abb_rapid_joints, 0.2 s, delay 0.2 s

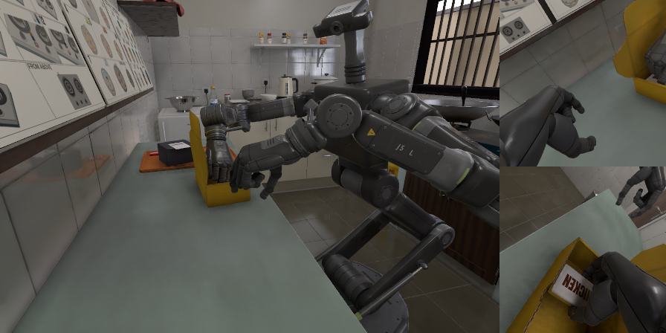R joints 88 21 -76 87 91 -64 -32, 519 47 849, 12 1 -99, -3 100 0, 35, tips 15 12 125, 15 78 125, 6 45 63, -10 43 56, -22 42 51. L joints 51 70 -22 114 81 -63 19, 516 300 945, 16 -27 -95, -93 28 -24, 28, tips 14 -17 124, 15 -77 125, 7 -44 74, -10 -41 66, -21 -39 60. Torso joints 184. Base. Camera 669 782 1169, -29 -90 -33, -95 31 -1
T_ROB_R: MoveAbsJ [88.2,20.8,-75.9,87.3,91.5,-63.6,-31.6], vmax, fine, tool0;
T_ROB_R: g_MoveTo 34.6;
T_ROB_R: Set_thumb [15.0,11.8,124.5];
T_ROB_R: Set_index [14.8,77.9,125.2];
T_ROB_R: Set_middle [6.4,44.9,63.1];
T_ROB_R: Set_ring [-10.0,43.2,55.7];
T_ROB_R: Set_little [-22.0,42.1,50.8];
T_ROB_L: MoveAbsJ [50.7,70.2,-22.2,113.8,80.5,-62.7,19.3], vmax, fine, tool0;
T_ROB_L: g_MoveTo 28.3;
T_ROB_L: Set_thumb [14.5,-16.7,124.3];
T_ROB_L: Set_index [14.9,-76.5,125.3];
T_ROB_L: Set_middle [6.7,-43.6,74.0];
T_ROB_L: Set_ring [-9.9,-40.7,65.6];
T_ROB_L: Set_little [-21.3,-39.2,59.6];
Set_torso [183.6];
Set_base [0.0,0.0,0.0];

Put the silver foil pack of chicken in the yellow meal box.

T_ROB_R: MoveAbsJ [87.4,20.8,-76.2,87.3,90.9,-63.0,-31.9], vmax, fine, tool0;
T_ROB_R: g_MoveTo 36.4;
T_ROB_R: Set_thumb [14.9,10.6,124.5];
T_ROB_R: Set_index [14.8,78.9,125.2];
T_ROB_R: Set_middle [6.4,44.9,63.0];
T_ROB_R: Set_ring [-10.1,43.5,55.5];
T_ROB_R: Set_little [-21.6,42.1,50.7];
T_ROB_L: g_MoveTo 28.4;
T_ROB_L: Set_thumb [14.6,-16.5,124.3];
T_ROB_L: Set_index [14.9,-76.3,125.3];
T_ROB_L: Set_middle [6.6,-43.7,73.4];
T_ROB_L: Set_little [-20.7,-39.2,58.9];
Set_base [0.0,0.1,0.0];
